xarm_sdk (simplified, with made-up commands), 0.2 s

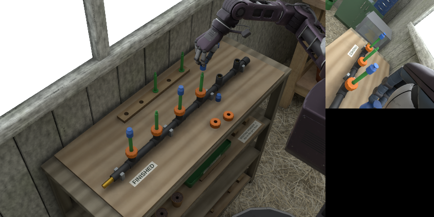R 488 -6 1114, 9 9 -99, 15 98 10, 6, tips 12 28 105, 20 45 105, 5 49 105, -8 36 47, -18 35 43. Base. Camera -67 816 1960, 45 -50 -74, -74 -67 1
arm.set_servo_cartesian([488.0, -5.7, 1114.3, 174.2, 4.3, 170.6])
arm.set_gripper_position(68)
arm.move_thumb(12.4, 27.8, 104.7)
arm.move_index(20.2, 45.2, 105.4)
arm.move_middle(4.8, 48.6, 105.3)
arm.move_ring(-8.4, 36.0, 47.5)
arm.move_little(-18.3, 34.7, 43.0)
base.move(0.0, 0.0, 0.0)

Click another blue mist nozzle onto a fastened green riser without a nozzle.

arm.set_servo_cartesian([488.3, -7.5, 1107.8, 174.2, 4.3, 170.6])
arm.set_gripper_position(0)
arm.move_thumb(13.3, 36.9, 101.8)
arm.move_index(18.7, 39.6, 103.3)
arm.move_middle(4.7, 44.8, 103.2)
arm.move_ring(-8.4, 35.6, 47.6)
arm.move_little(-18.0, 34.8, 43.1)
